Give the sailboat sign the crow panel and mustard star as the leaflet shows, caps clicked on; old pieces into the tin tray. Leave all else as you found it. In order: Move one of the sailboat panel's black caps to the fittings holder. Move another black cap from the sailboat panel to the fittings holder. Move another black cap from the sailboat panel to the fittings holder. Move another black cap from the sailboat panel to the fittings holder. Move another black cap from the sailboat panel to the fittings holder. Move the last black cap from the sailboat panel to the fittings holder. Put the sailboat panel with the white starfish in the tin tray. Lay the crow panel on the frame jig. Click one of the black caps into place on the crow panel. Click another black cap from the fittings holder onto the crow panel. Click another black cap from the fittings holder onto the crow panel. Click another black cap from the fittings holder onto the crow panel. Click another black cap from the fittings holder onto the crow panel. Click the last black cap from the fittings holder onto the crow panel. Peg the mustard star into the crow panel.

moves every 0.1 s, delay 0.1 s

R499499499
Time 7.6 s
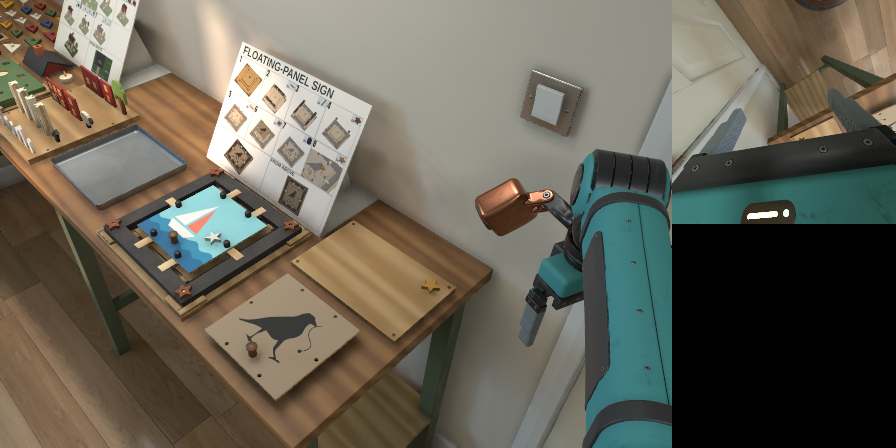C542 R576655372500600500408500461110

R499499499 B502501500
B507505500
B513511500
B521517500
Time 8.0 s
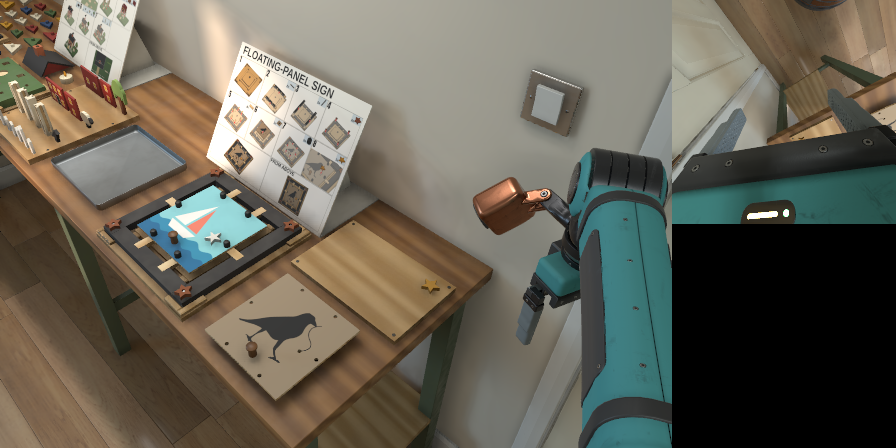C542 R574655373500600500408500461110

B527522500
B534527500
B540532501
B545536501
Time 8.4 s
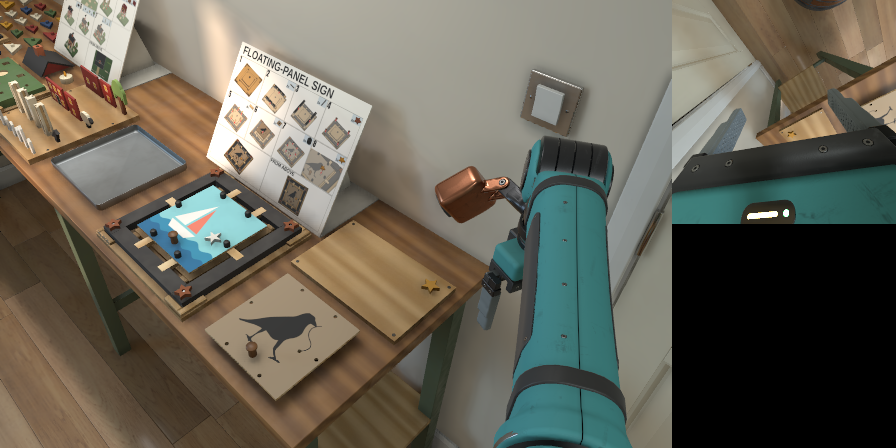C542 R561655380500600500408500461110

B549540501
B553543500
B556545500
B559546501
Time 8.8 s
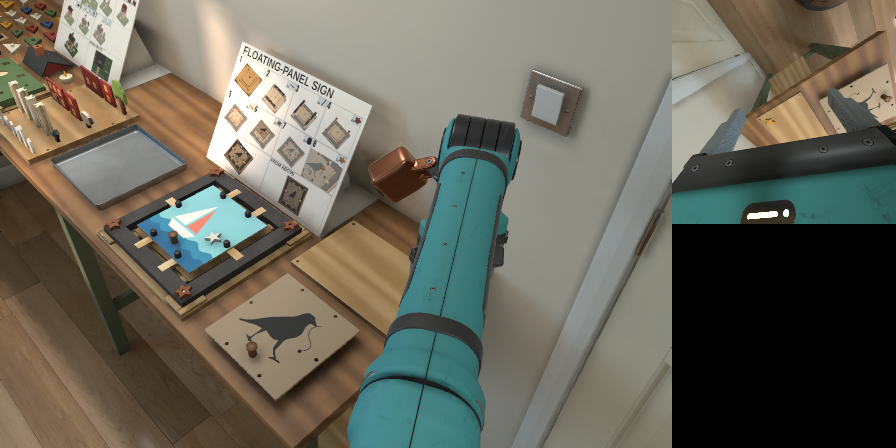C542 R538655392500600500408500461110

B560548501
B560548501
B559548500
B558546501
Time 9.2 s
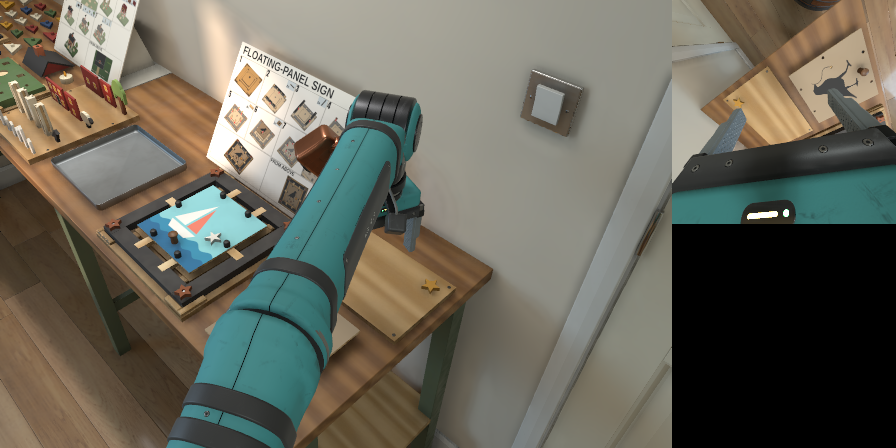C542 R510655406500600500408500460110

B556545501
B552542501
B548539500
B544535500
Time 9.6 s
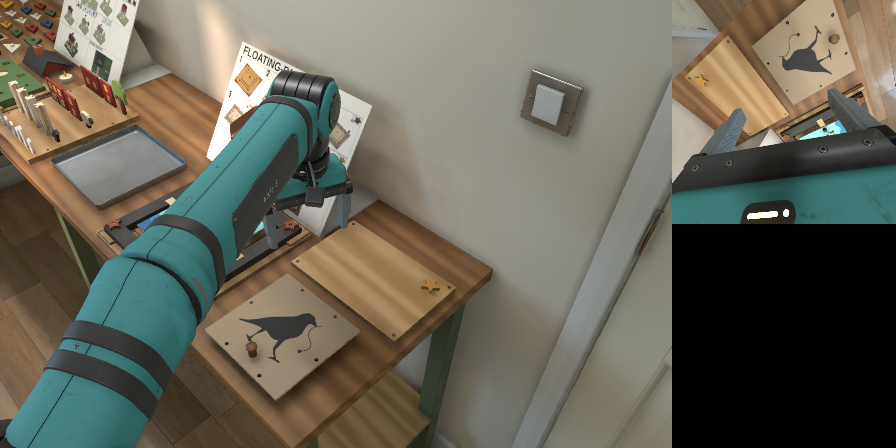C542 R485655420500600500408500460110

B539531500
B533526501
B526521501
B519516500
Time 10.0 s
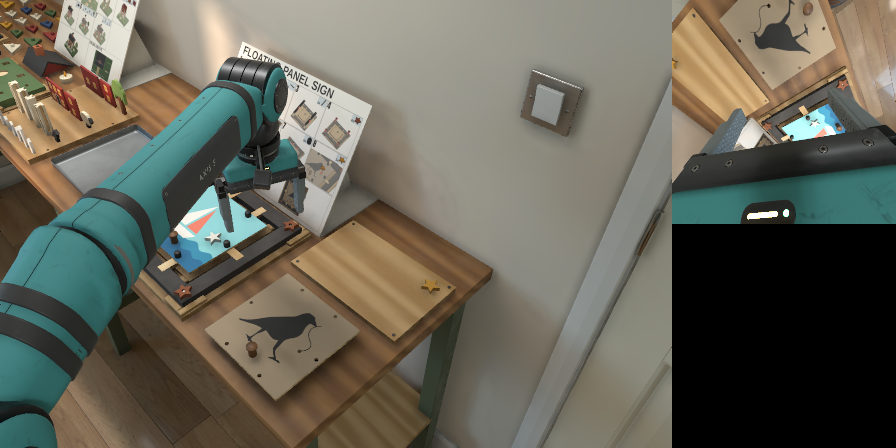C542 R468655429500600500408500460110

B512510500
hold
hold
hold
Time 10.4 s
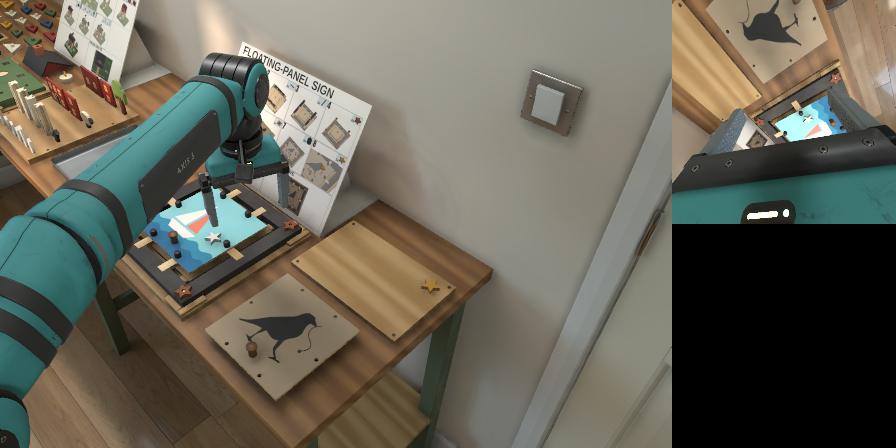C542 R463655431500600500408500460110

hold
hold
R496503503500498500485
R493509509500496500460
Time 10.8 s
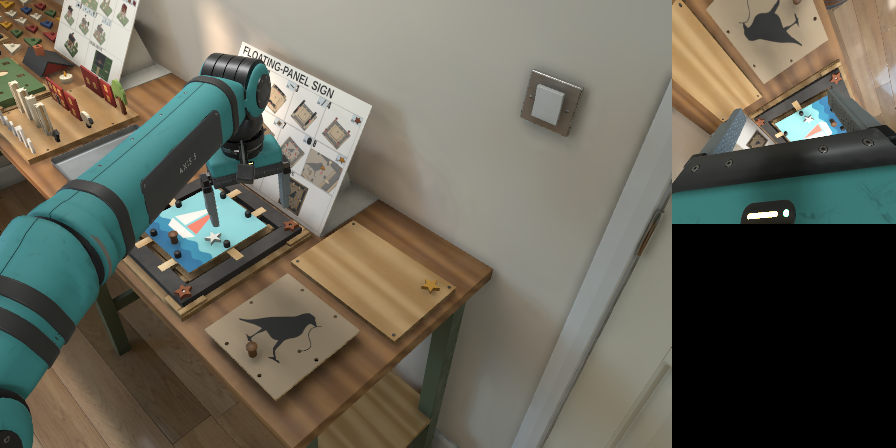C542 R463655431500600500408500460110

R486521520500492500460
R480532530500488500460
R474540537500484500462
R471544542501482500500
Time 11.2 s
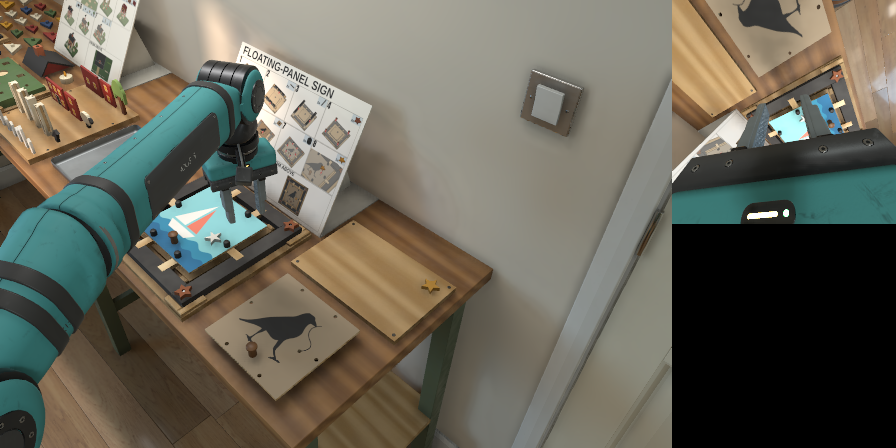C542 R459661437500600499412500453033

R470546544501482500500
R469547545501483500500
R470547543501485500500
R472546540501487500500
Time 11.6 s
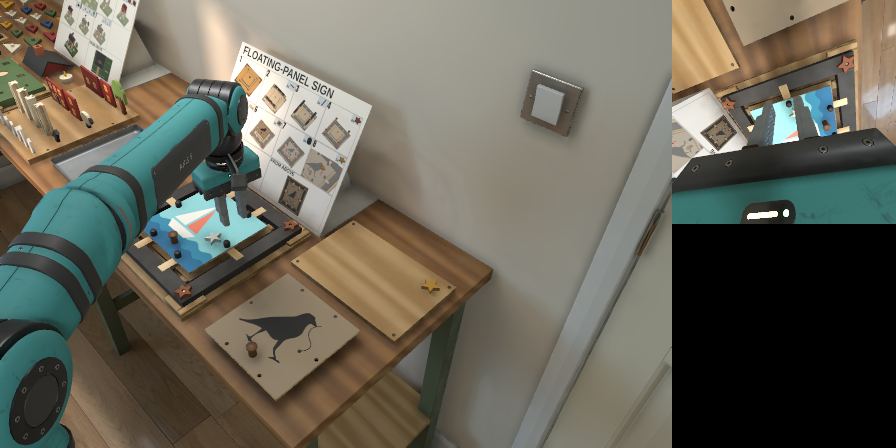C542 R451676451500600500422500437026

R478538531
R484530522
R491518512
hold
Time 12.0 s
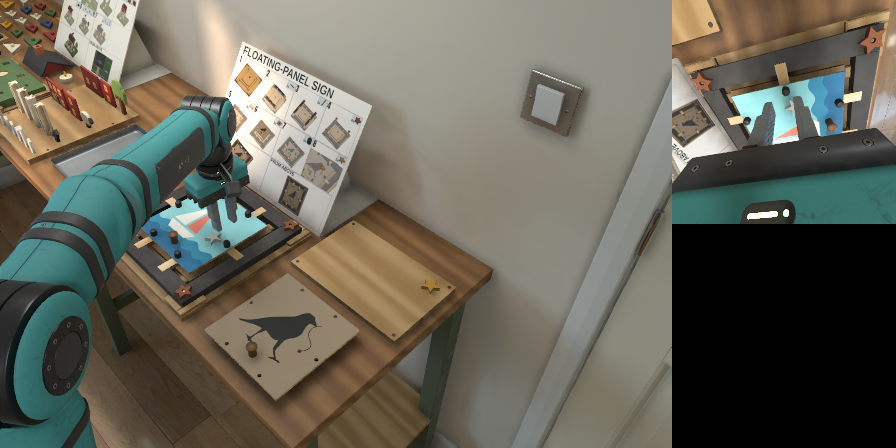C542 R444688461501600500428500430026

R498502501
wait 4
R499497498
hold
hold
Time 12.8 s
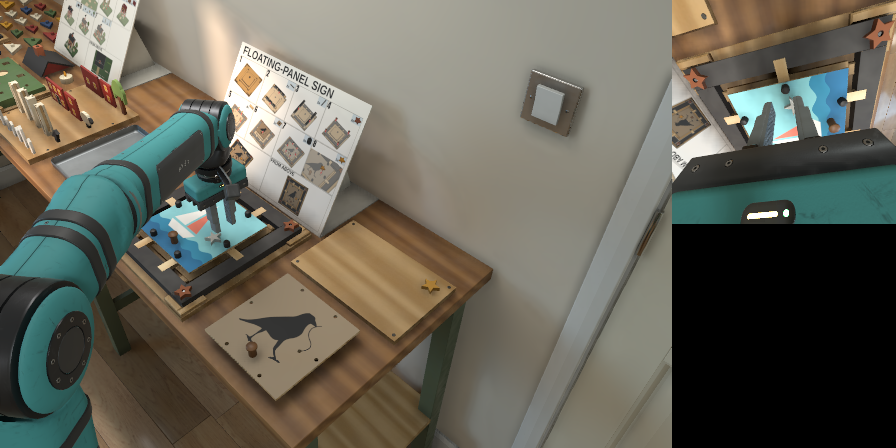C542 R443689462500600500428500430026

R499506497
R499515496
R499525496
R499530496
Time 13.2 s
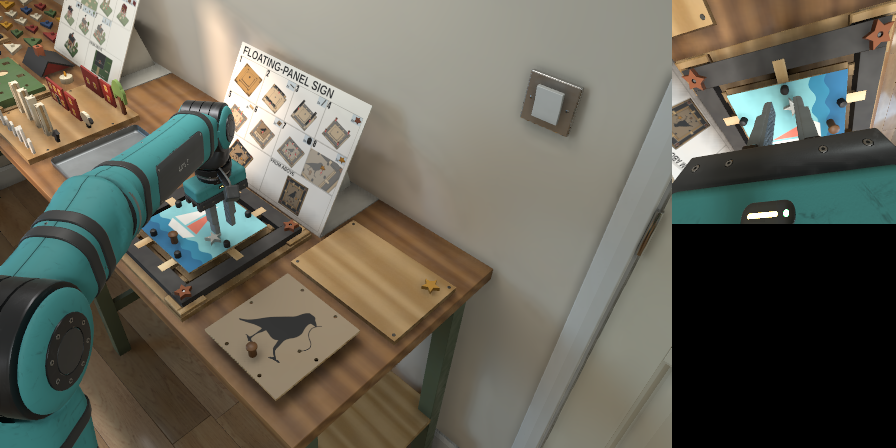C542 R443690461500600500428501430026

R499529497
R499524498
R500515498
hold
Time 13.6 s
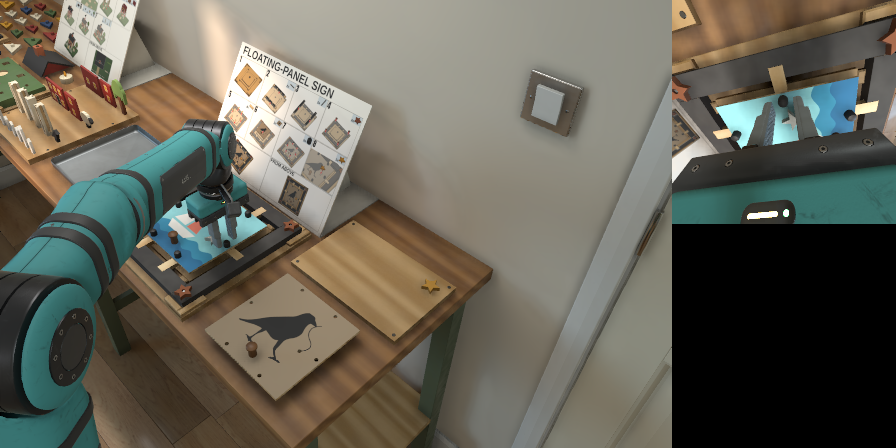C542 R443699460500600500428500430026

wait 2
R499499499
hold
R499499499500500500474
hold
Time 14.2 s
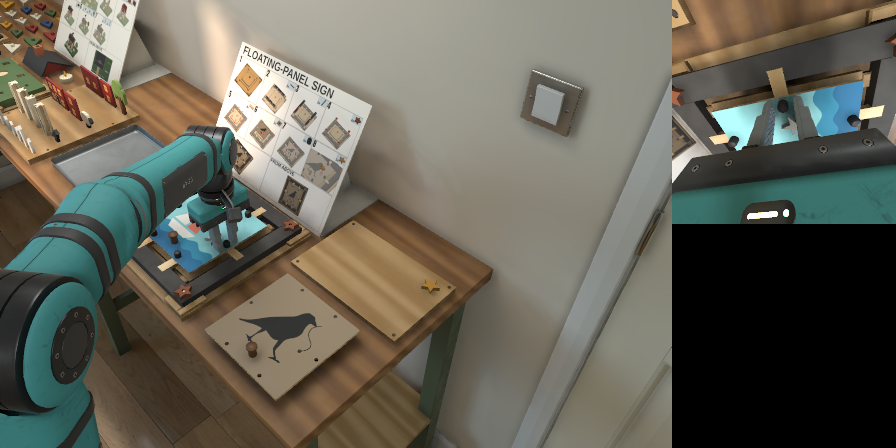C542 R443701460500600500428500430026

hold
hold
R500499499499500500500
R500499499495500496500
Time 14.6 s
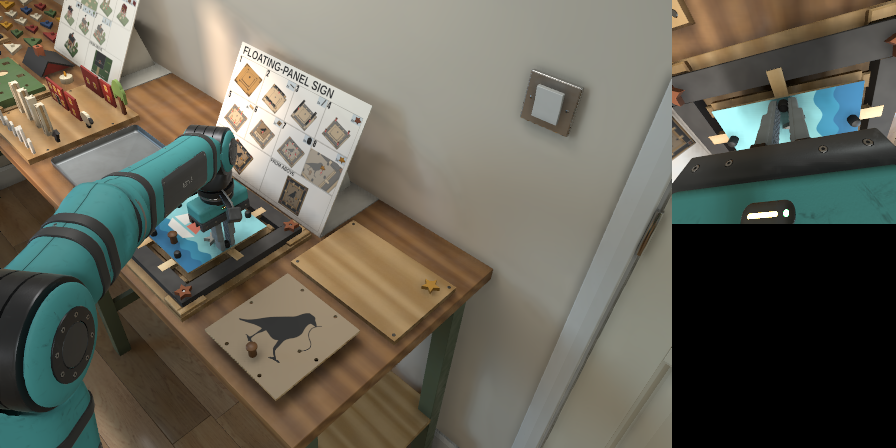C542 R443701460500600500428500430013

R500499499492500492500
R500499499492500492500
hold
hold
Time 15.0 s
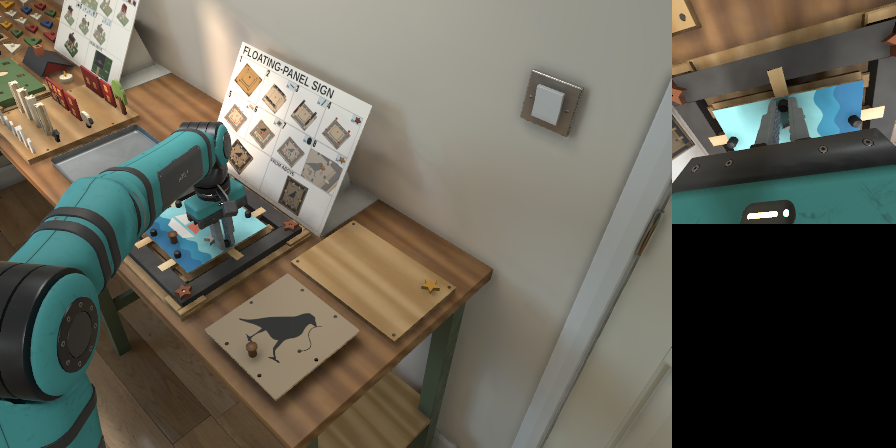C542 R443701460506600493428500430013

hold
hold
R500494499
R500488498
R503481498
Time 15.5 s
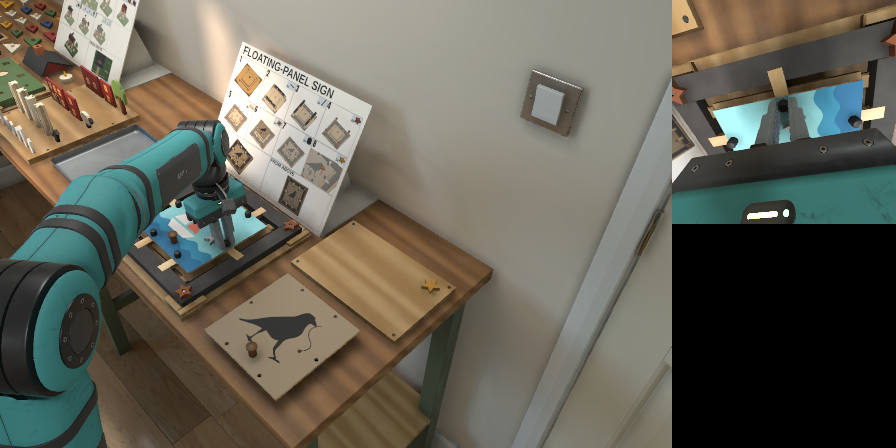C542 R443701460507599492428500430013

R508476497
R523475496
R540477494501500501500
R556483491
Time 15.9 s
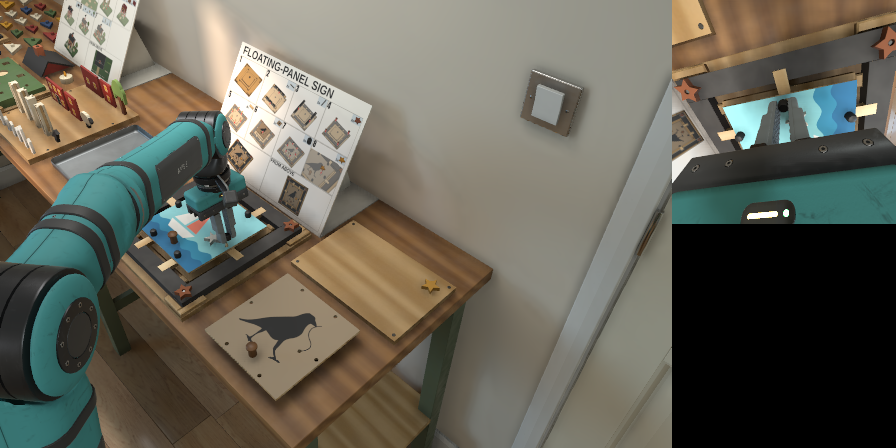C542 R445695460507599492428500430013

R566489490502500502500
R571494489503500502500
R572497490503500502500
R573498489503500502500
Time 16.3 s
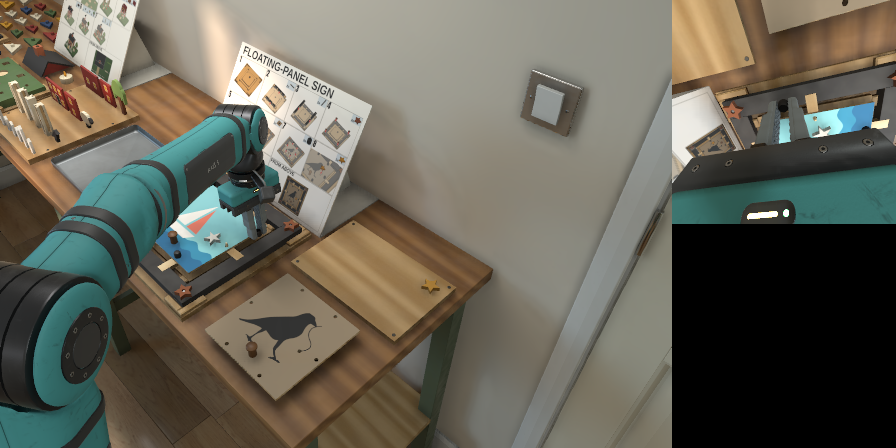C542 R463691458505600494428499430013

R573499489503500502500
R573501489503500502500
R572505490503500502500
R565516491503500502500
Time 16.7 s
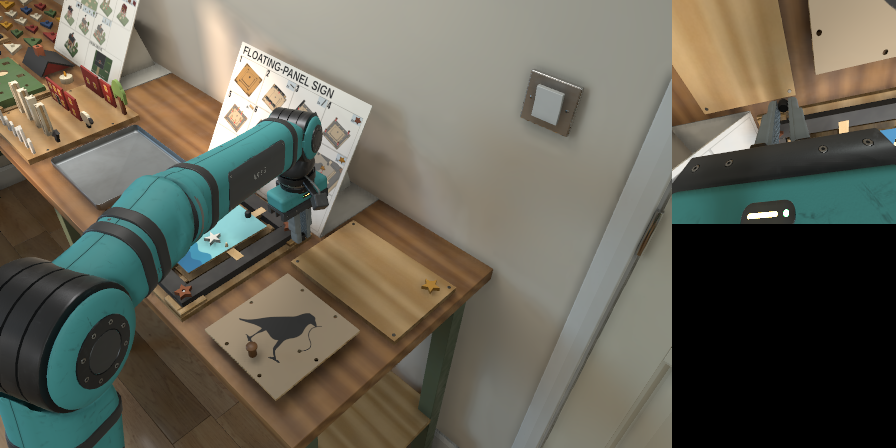C542 R485691455502600497428499430013

R555527492
R538533493
R522534495
R510528497
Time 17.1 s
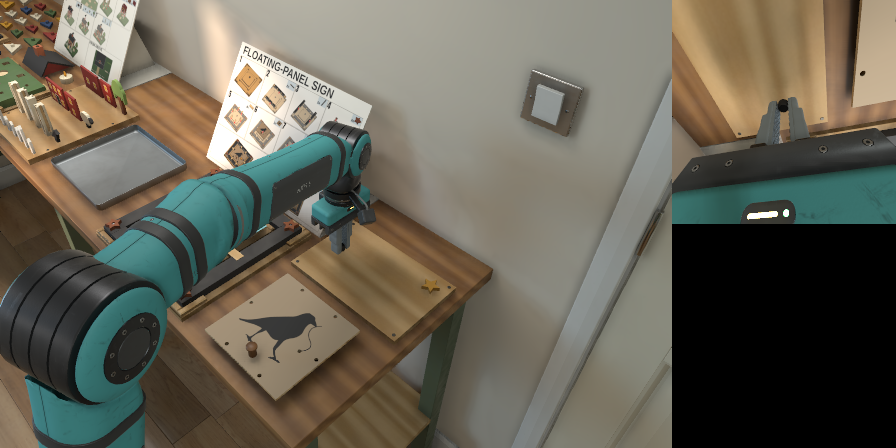C542 R503698452500600499428499430013

R503521498
R501513499
R500507499501500500513
hold
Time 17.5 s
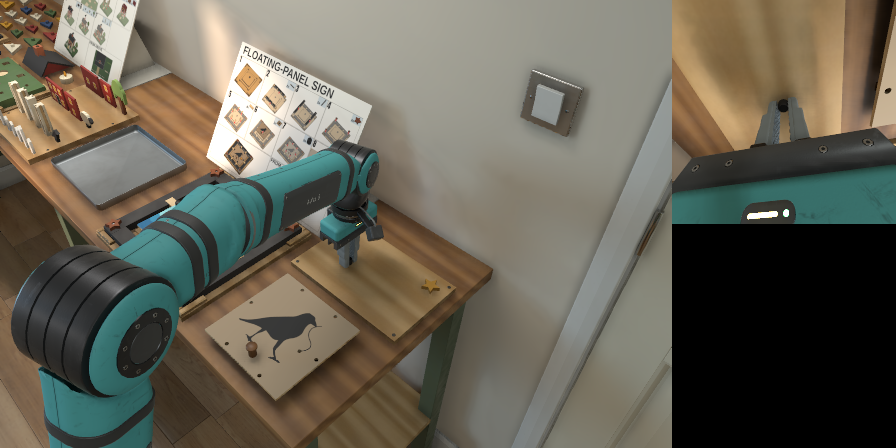C542 R505706452500600499428500430013

hold
hold
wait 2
R500491499
R499485499
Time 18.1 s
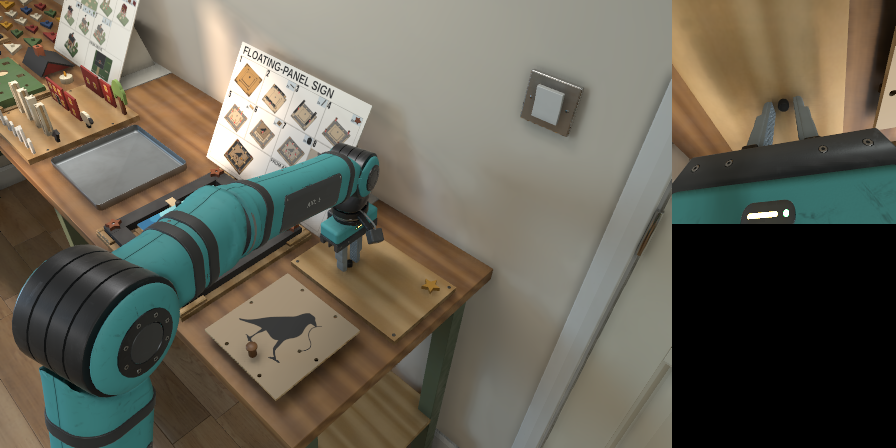C542 R506707452500600500428500430026

R499478499
R496474501
R488468506
R476464512
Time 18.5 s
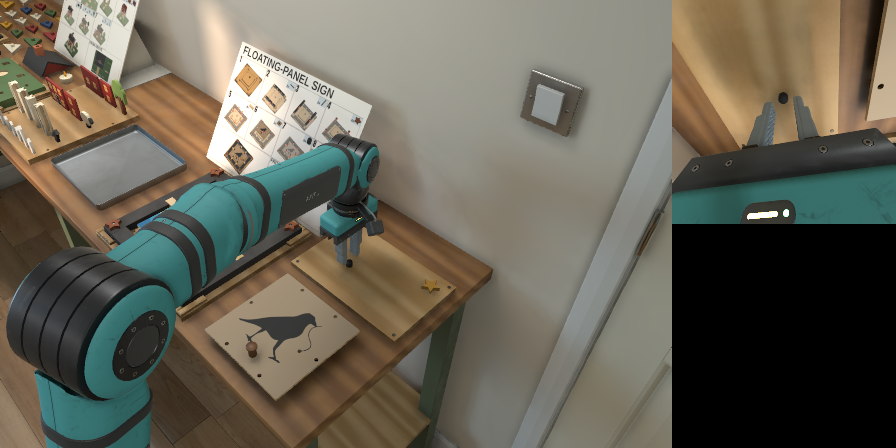C542 R505701452500600500428500430026

R462468521
R450476527
R442487533
R438493535
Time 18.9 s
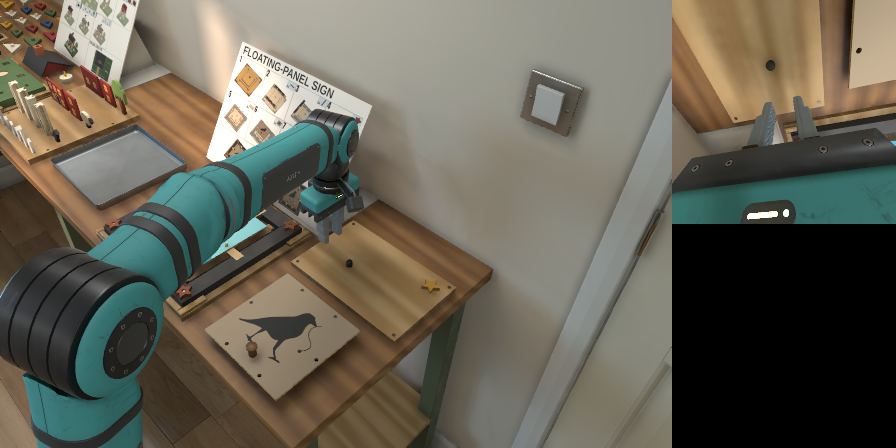C542 R494692459500600500428500430026

R436497535
R436497535
R436498535500500501500
R436500535
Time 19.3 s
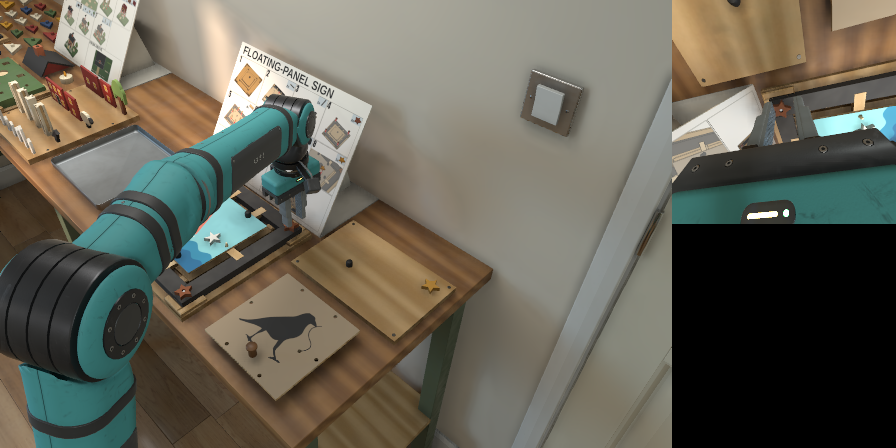C542 R476691470501600500428500430026

R438504535
R442509533
R454515525
R468520517
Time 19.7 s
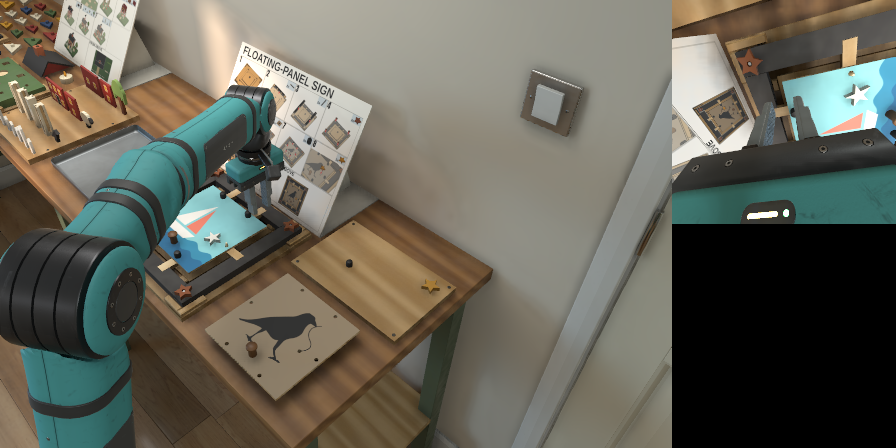C542 R457693480500600499428500430026

R482522508
R492521503
R497516500
hold
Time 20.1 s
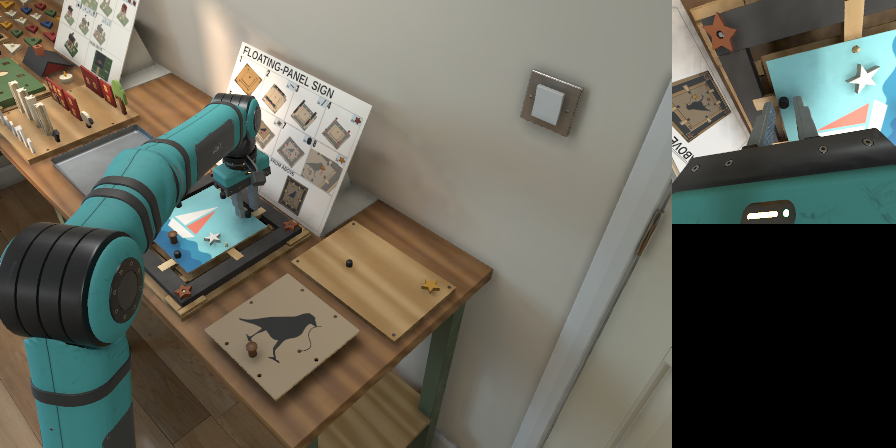C542 R452700484500600500428500430026

hold
hold
hold
R500499499500500500474
hold
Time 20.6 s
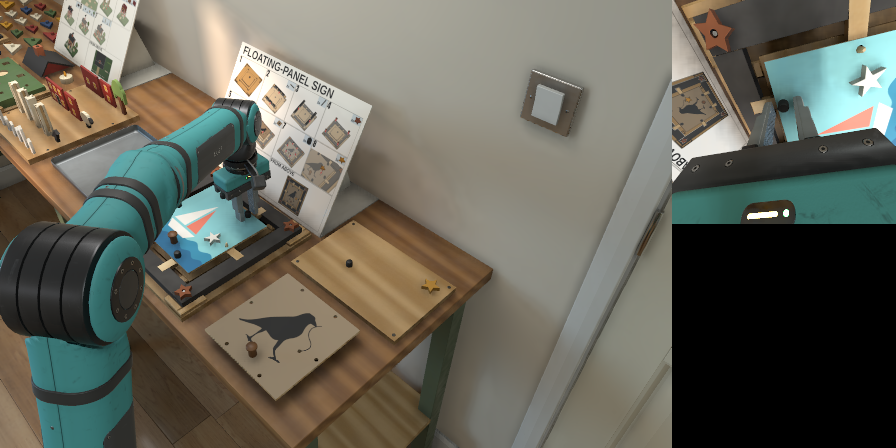C542 R451701484500600500428500430026

hold
hold
R500499499498500497500
R500499499494500493500
R500499499492500491500
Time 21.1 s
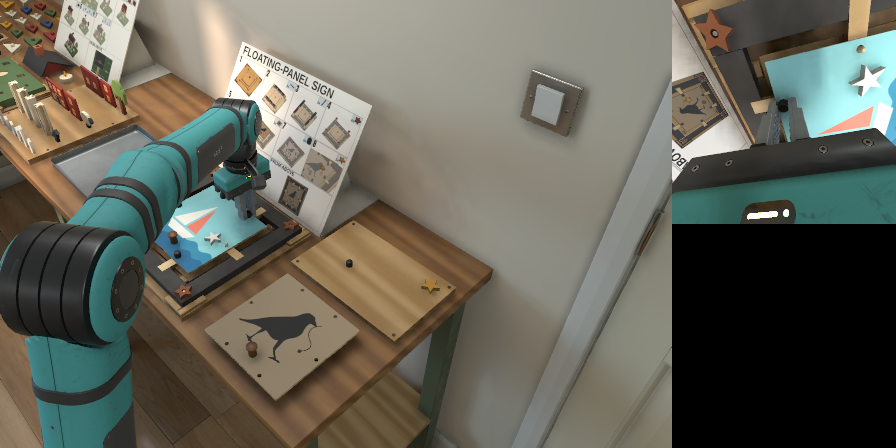C542 R452701484500600499428500430013

hold
hold
hold
hold
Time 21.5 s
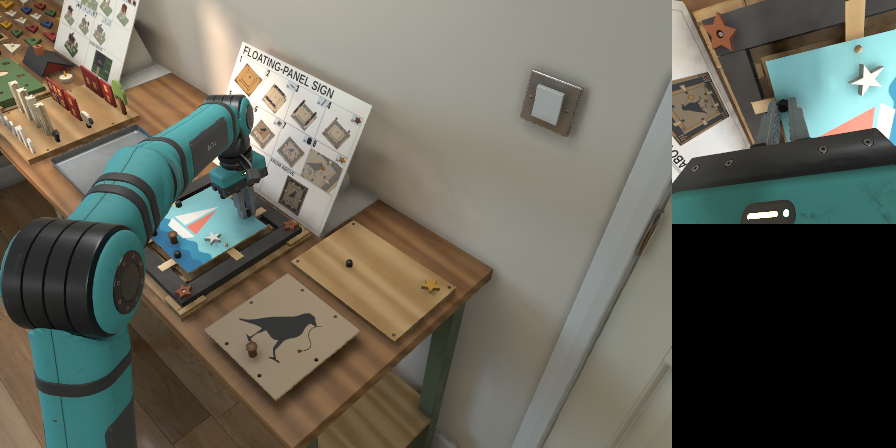C542 R452701484507599493428500430013

hold
R500494499
R500488499
R501482497
R505477493
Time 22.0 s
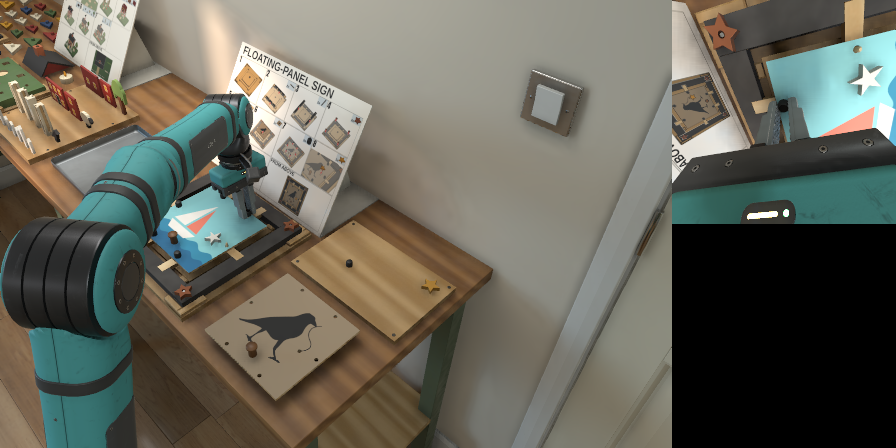C542 R452700484508599492428500430013

R516475483
R529476473501500501500
R541481463501500502500
R548488457502500502500
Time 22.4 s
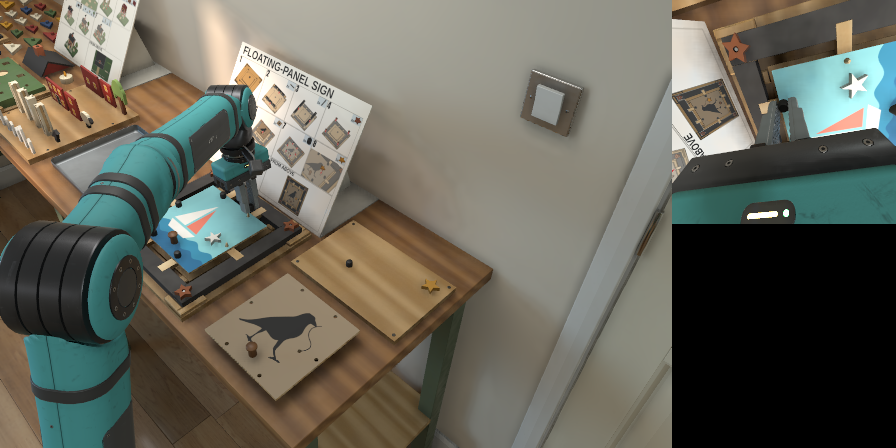C542 R455694480508599492428500430013

R552494453502500502500
R553497452503501502500
R553498451503501503500
R554499451503501503500
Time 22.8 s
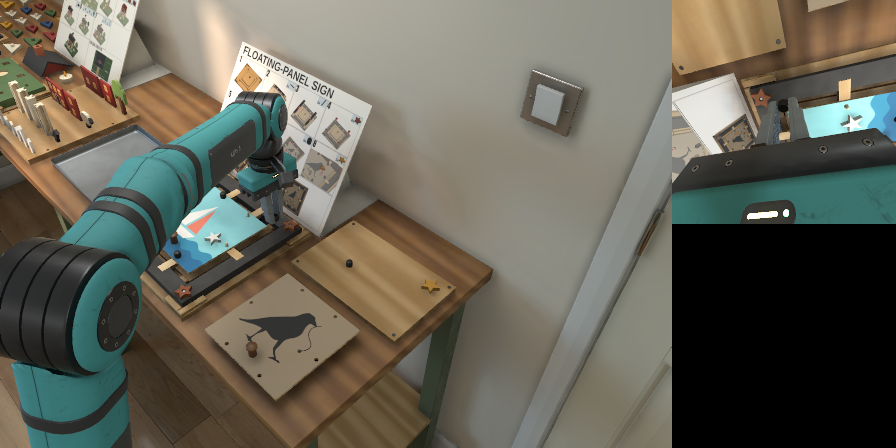C542 R470691467505600495428500430013

R554501451503500503500
R552505452503500502500
R547516457502500502500
R539527464502500501500
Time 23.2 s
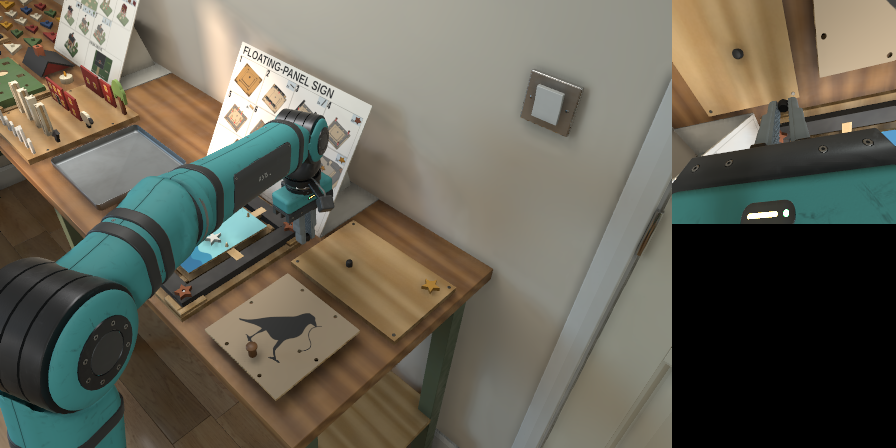C542 R486692453501600498428499431013

R527533475
R516533485
R507527492
R502521496
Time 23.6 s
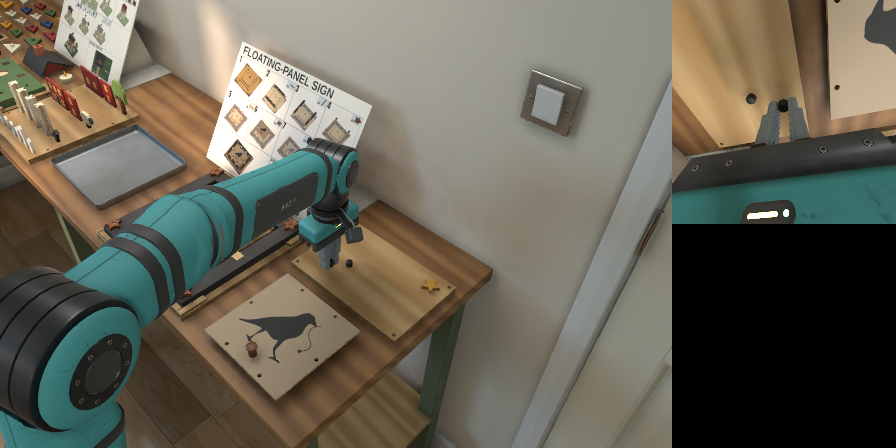C542 R496701444500600500428500431013

R500513498
R500507498500500500513
R500502499
hold
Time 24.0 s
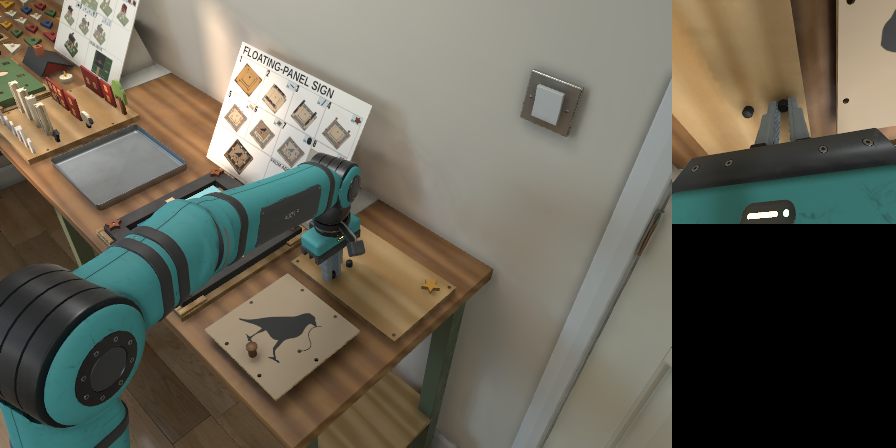C542 R497706443500600500428500431017

hold
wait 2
R500491499
R499484499
R499476500
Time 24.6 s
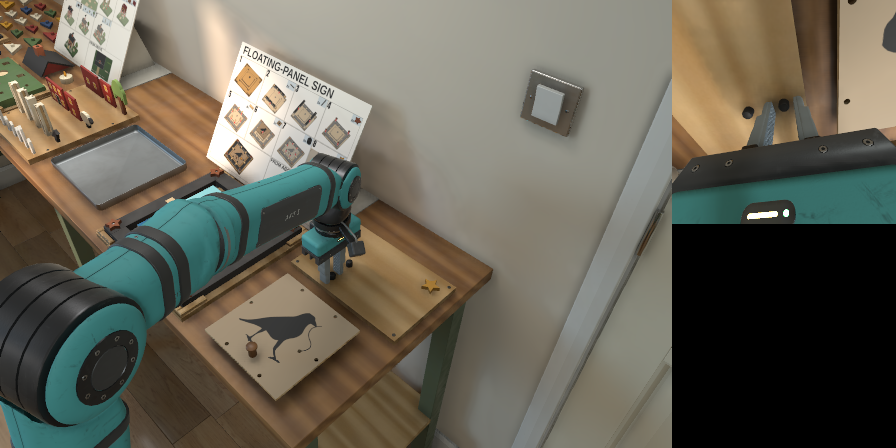C542 R497706444500600500428500431026

R496472502
R487467510
R475464521
R461469533
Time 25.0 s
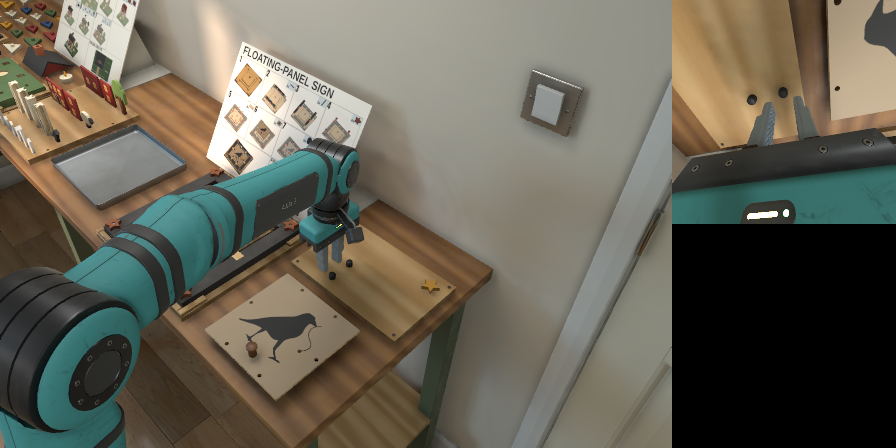C542 R496698445500600500428500431026

R451479543
R445489548
R442494551
R441497551
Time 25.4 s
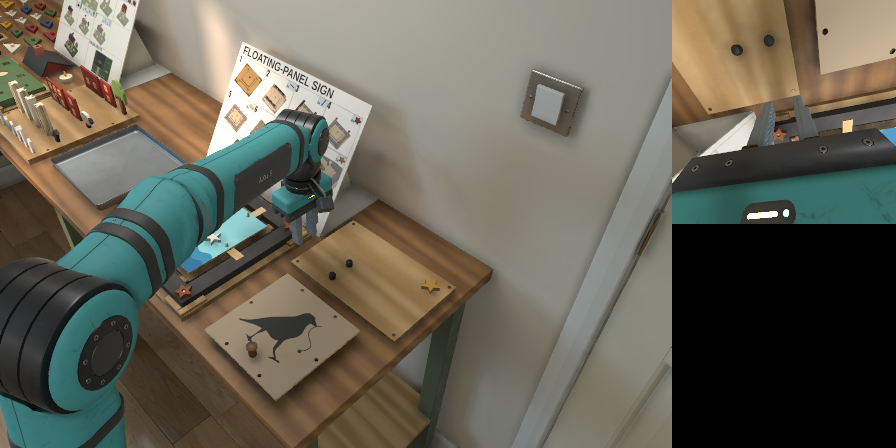C542 R482692458500600499428500431026

R441498552
R441498552
R441499552
R440499552
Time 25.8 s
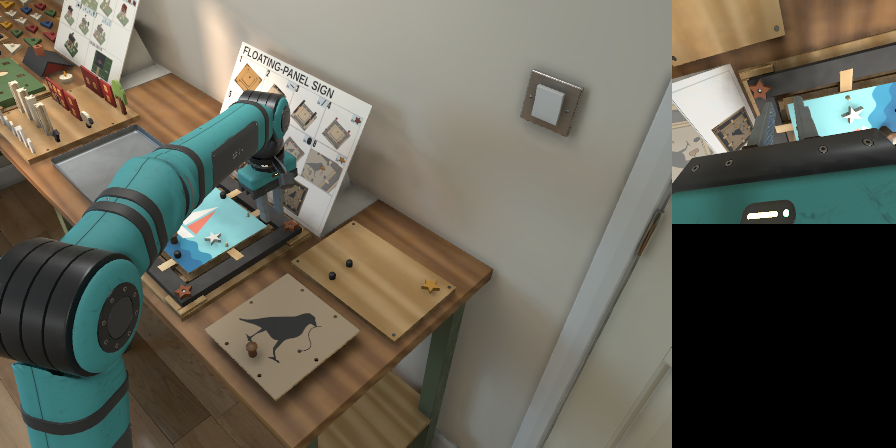C542 R464691474500600499428500431026

R440500552
R441503551
R445508549
R456515538
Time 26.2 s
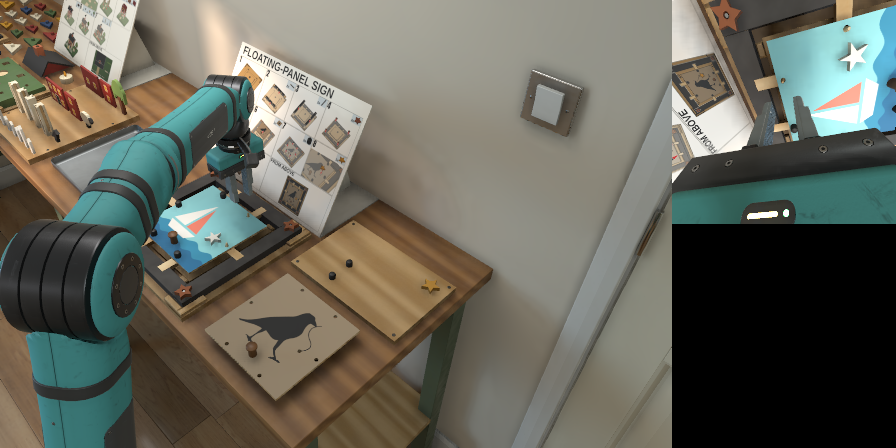C542 R445692491500600499428500431026

R469521527
R483523514
R492522506
R497515501
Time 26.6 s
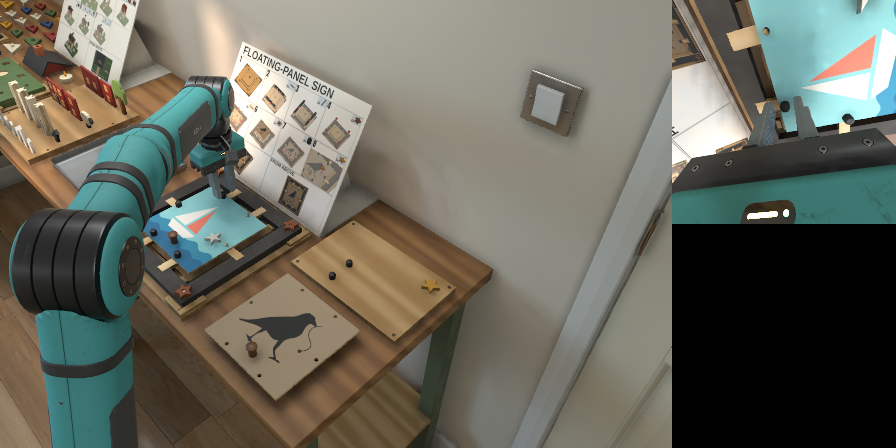C542 R437698498500600499428500431026

R499509499
hold
hold
hold
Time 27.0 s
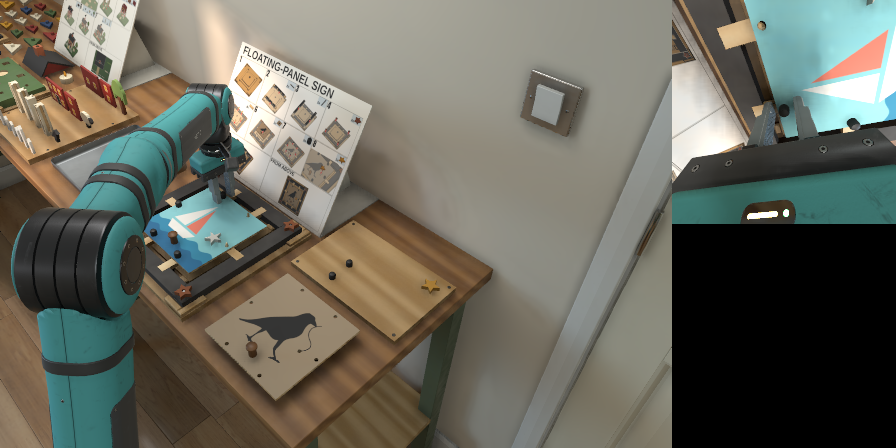C542 R437701499500600500428500431026

R500499499500500500474
hold
hold
R499499499
R499499499501500501500
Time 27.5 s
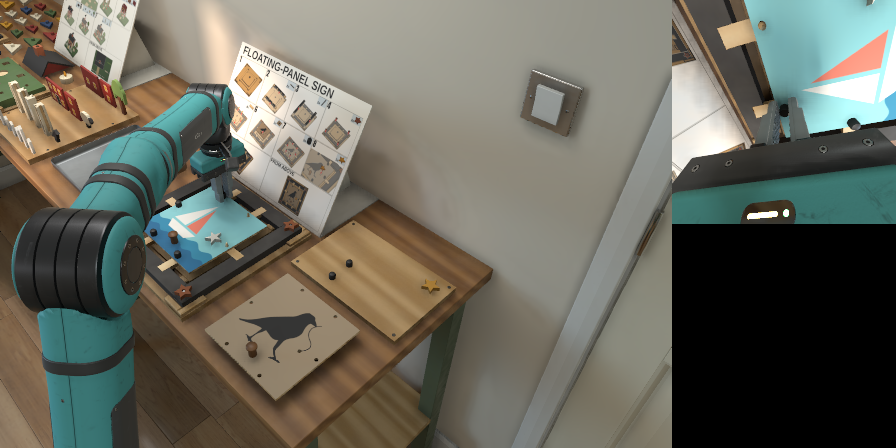C542 R437701499500600500428500431013

R499499499505500504500
R499499499509500508500
R500499499509500508500
hold
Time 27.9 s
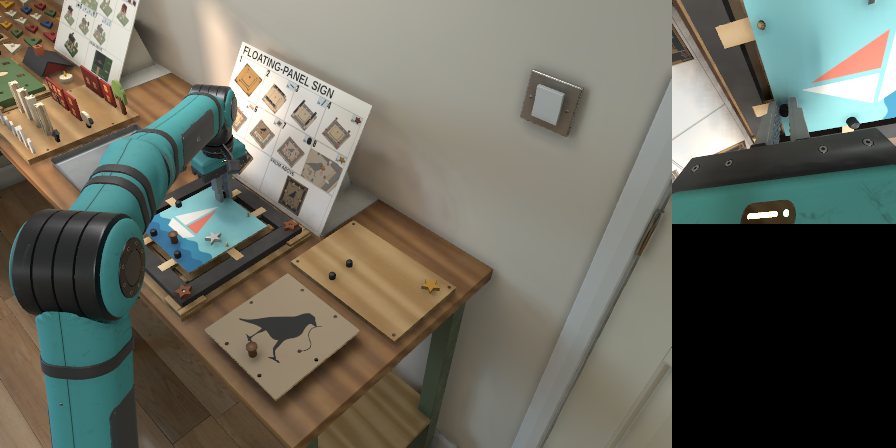C542 R437701499496600505428500431013

hold
hold
hold
R499494499
R500488499
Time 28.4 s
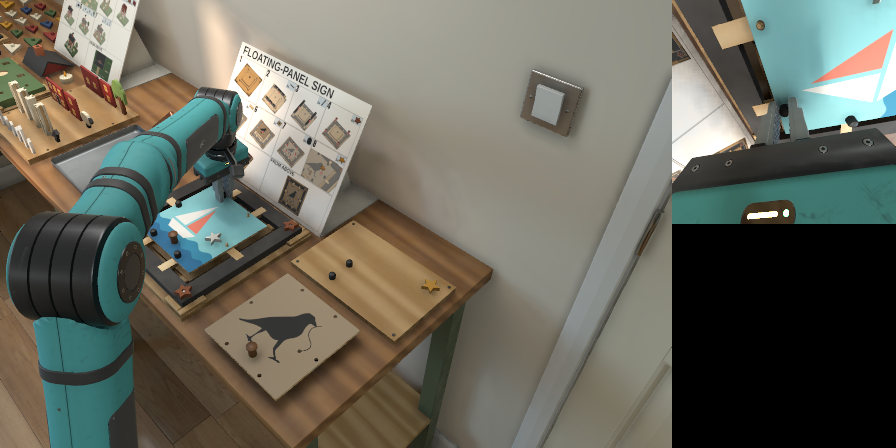C542 R437701499492599508428500431013

R502481497500500500500
R507476494
R520475485
R535476476499500499500
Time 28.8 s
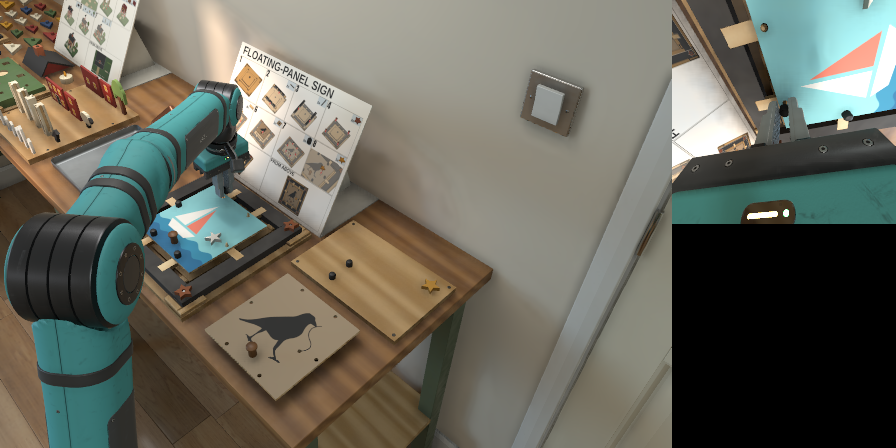C542 R439696498492599508428500431013

R549482466498500498500
R557488461
R561495458497500497500
R563497457497500497500
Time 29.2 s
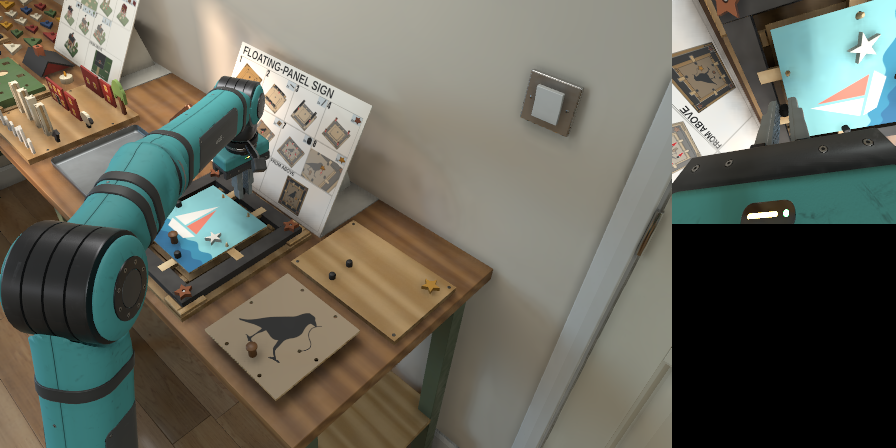C542 R452692489493600507428500430013

R563498457497500497500
R564498457497500497500
R564498456497500497500
R564499456497500497500
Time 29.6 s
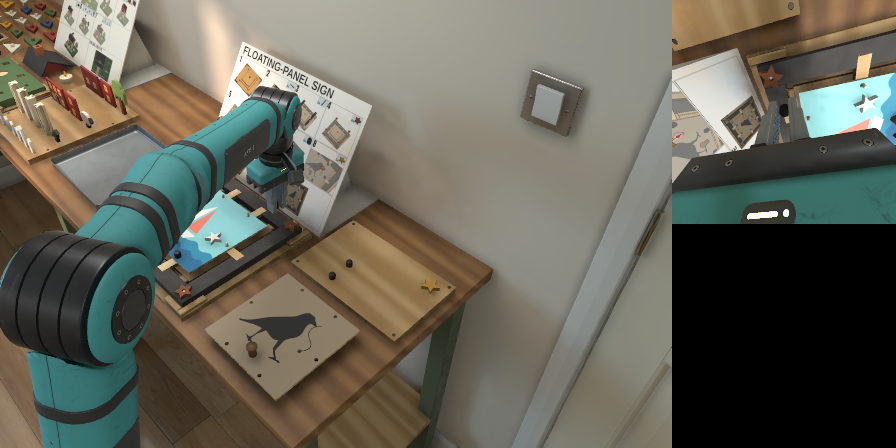C542 R471691476495600504428500430013

R564501456497500497500
R563504457497500497500
R557515462497500497500
R548527467
